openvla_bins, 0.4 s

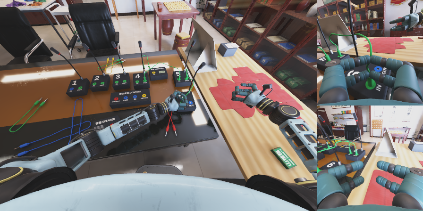R 421 -101 580, -43 -64 64, 90 -36 25, 23, tips 19 -20 110, 19 20 109, -19 20 109, -19 -20 109. L 159 -48 619, 86 -39 32, 50 76 -41, 0, tips 19 6 108, 19 -6 109, -19 -9 109, -19 6 108. Base. Head 2 56. Camera 582, 0 -56 -83

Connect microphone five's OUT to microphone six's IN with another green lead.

128 128 129 128 128 128 54 128 128 128 128 128 128 128 128 128 128 128 128 128 126 125 128 128 128 38 128 143 131 128 110 134 128 112 134 128 146 134 128 128 128 128 128
